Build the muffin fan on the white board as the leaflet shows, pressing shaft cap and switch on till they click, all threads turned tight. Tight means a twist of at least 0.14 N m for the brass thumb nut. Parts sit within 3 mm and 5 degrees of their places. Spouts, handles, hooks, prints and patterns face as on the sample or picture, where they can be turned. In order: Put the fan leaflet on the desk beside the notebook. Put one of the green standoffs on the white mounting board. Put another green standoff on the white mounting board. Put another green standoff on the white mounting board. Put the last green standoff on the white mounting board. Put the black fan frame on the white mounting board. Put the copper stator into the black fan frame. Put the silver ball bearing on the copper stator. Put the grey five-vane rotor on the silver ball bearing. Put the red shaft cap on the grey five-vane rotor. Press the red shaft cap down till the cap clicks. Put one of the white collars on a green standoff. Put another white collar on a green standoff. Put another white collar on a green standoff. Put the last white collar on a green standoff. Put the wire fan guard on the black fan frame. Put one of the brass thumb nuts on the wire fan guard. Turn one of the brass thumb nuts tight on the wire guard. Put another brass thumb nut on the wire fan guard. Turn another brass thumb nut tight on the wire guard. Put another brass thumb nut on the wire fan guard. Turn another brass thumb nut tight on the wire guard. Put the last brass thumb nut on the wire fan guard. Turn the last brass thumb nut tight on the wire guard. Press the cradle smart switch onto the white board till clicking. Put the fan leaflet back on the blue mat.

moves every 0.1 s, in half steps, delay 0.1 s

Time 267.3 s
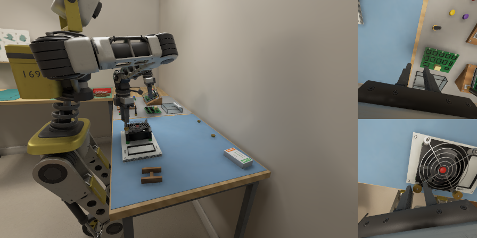C521 R437578444500600500578500437028e489493403 L456564523513599505465500594031e380499539

R500500500500386500500
R500500500500388500500
R500498500501388502500
R500498500501386502500
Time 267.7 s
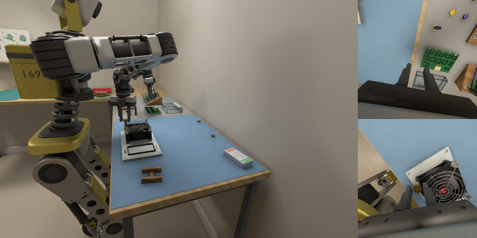C521 R437578444500600500599500515028e488492403 L456564523513599505465500594031e380499539

R500500500500386500500
R500500500500386500500
R500500500500386500500
R502500499500388500500e498494501
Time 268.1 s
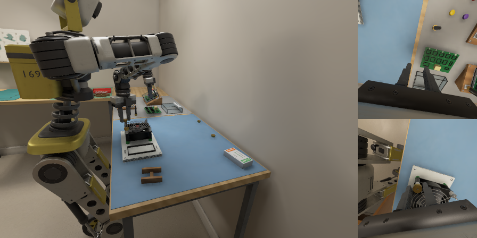C521 R437577444500600500555500583028e489493403 L456564523513599505465500594031e380499539

R500500500500388500500
R500500500500386500500
R500500500501386502500
R500500500501386502500
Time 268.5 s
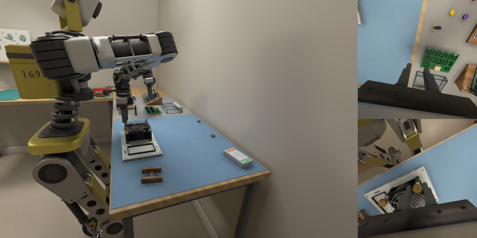C521 R437577444500600500476500597028e488492403 L456564523513599505465500594031e380499539

R500500500500386500500
R500500500500386500500
R501500502500388500500
R501500502500388500500
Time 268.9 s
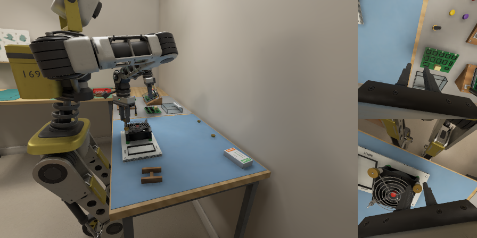C521 R437577444500600500412500547028e489492403 L456564523513599505465500594031e380499539

R500500500500386500500e495494504
R500500500500386500500
R500500500500386500500
R499500498500394500500
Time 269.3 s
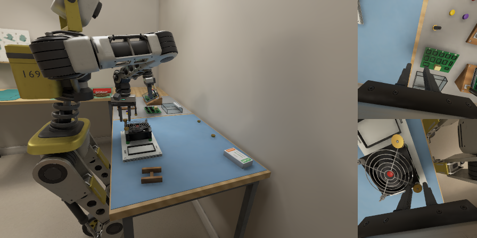C521 R437577444500600500406500467028e488492403 L456564523513599505465500594031e380499539

R500500500500434500500
R500500500500476500500
R500500500500496500500
R500500500500500500472
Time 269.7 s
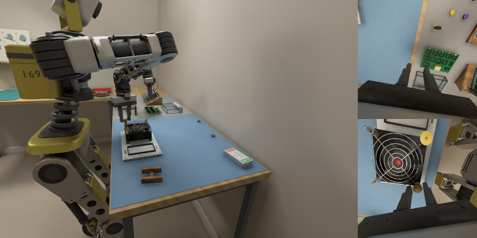C521 R437577444500600500426500432028e488492403 L456564523513599505465500594031e380499539

hold
hold
hold
R500500500500506500500
R500500500500542500500
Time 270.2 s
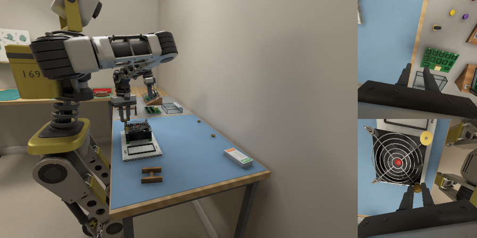C521 R437577444500600500426500432021e488492403 L456564523513599505465500594031e380499539

R500500500500582500500
R500500500500602500500
R500500500500606500500e498496501
R500500500500606500500
